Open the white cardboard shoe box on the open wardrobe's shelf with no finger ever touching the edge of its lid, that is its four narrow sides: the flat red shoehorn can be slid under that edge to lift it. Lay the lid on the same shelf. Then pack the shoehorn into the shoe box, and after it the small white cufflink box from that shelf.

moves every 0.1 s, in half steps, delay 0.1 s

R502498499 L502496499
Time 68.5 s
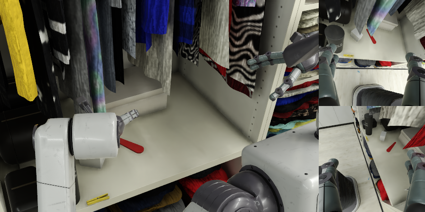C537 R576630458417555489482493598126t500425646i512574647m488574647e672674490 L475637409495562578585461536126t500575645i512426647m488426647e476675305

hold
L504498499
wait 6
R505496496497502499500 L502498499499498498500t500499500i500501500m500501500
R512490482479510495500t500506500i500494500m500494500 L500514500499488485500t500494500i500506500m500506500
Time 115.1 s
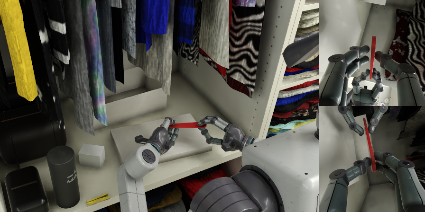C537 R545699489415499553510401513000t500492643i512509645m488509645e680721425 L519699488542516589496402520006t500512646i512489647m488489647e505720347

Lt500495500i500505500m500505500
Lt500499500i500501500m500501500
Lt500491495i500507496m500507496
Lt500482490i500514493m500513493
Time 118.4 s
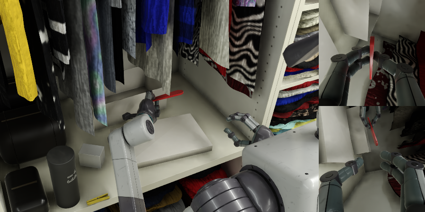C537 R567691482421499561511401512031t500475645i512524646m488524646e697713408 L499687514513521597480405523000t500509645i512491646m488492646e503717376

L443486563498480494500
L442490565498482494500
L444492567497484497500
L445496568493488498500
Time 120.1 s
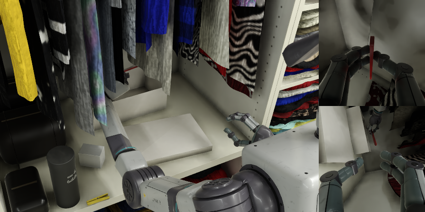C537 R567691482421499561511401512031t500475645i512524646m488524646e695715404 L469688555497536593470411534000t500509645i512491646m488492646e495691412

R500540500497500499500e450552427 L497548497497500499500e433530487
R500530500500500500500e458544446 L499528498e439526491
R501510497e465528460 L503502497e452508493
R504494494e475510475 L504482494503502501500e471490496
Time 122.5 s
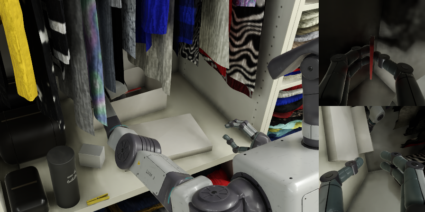C537 R567698482421499561511401512031t500475645i512524646m488524646e685723388 L465721564496568574465430562003t500511646i512491647m488491647e493676429

Lt500501500i500498500m500498500
Lt500502500i500497500m500497500
Lt500508500i500491500m500493500
Li500490500
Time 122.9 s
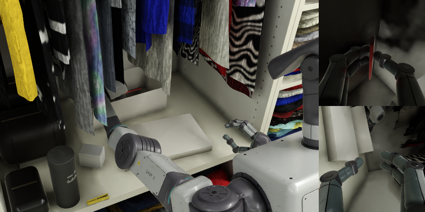C537 R567698482421499561511401512031t500475645i512524646m488524646e685723388 L465721564495568574465430562007t500513646i512490646m488488647e493675429

Li500489500m500495500
Li500489501
hold
Li500490502
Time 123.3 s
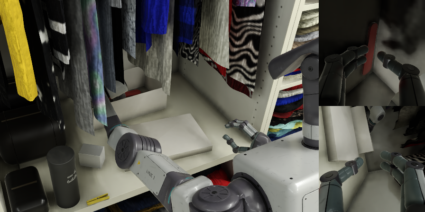C537 R567698482421499561511401512031t500475645i512524646m488524646e685723388 L465720564495567574465430562019t500519646i512485645m488482647e493675429

L501494491i500490502
L502478482502500499500i500489503
L502466478
L503458480504500500500i500500501
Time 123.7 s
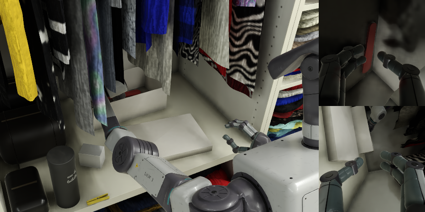C537 R567698482421499561511401513031t500475645i512524646m488524646e685723389 L465717561495567574464430562024t500519646i512475648m488482647e489679426

L503452486506500500500i500506499
R501498497 L502450489508500499500i500507499
L503458492506500500500
L502478495504500500500
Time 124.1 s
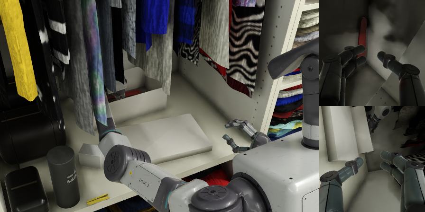C537 R567698481421499561511401512031t500475645i512524646m488524646e685723388 L465708559495564577464427558021t500519646i512481647m488482647e485681422

hold
hold
hold
L506468500514514497500t500505500i500495500m500495500
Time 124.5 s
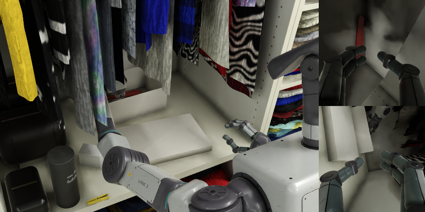C537 R567698482421499561511401512031t500475645i512524646m488524646e685723388 L465707559495563578464426557021t500519646i512481647m488482647e485681421

L511440500528526494500t500506500i500494500m500494500
L512428493535528495500
L518428485539524496500e507544480
L525432469542518499500t500501500e510564466
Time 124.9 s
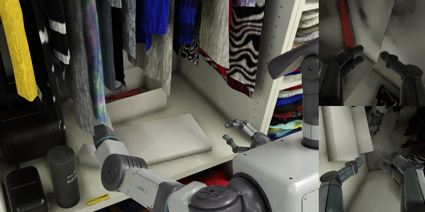C537 R567698481421499561511401512031t500475645i512524646m488524646e685723388 L468693559513543589471416545032t500525646i512476647m488476647e484688417

L530440456541508501500e509578451
L534454438540494504500e506586431
L537466424538486505500e509588417
L536472411535482502500e516582408
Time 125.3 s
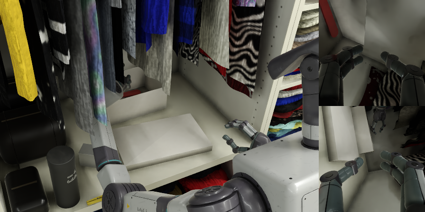C537 R567698482421499561511401512031t500475645i512524646m488524646e685723389 L475683547510517598473405519033t500525646i512475647m488476647e485705402

L534480405530480499500e524576412
L527492404520480497500e533570414
L522502401517484494500e543566417
L520502402521490492500e534552410
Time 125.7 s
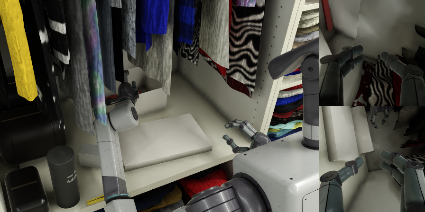C537 R567698481421499561511401512031t500475645i512524646m488524646e685723389 L480681527496500600470405499033t500525646i512475647m488476647e492721383

L522504408523496493500e513532405
L522500429524502495500e478502416
L522500451525506497500e443474430
L520498462525508497500
